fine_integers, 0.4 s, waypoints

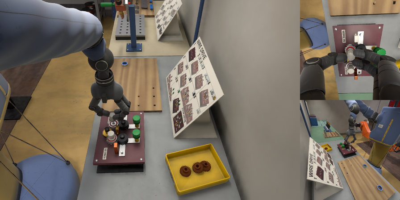R 597 -189 125, 0 0 -100, 94 -34 -1, 13, tips 0 -19 158, 15 17 160, -15 17 160. Base. Camera 590 -725 730, 21 67 -71, 96 -29 1
59732,-18897,12472,-25712,-17949,9,1292,0,-1852,15800,1517,1698,16032,-1517,1682,16049,0,0,0

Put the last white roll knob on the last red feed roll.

59755,-18940,12177,-25745,-17911,12,0,0,-1052,15400,1517,698,15432,-1517,682,15449,4,1,3
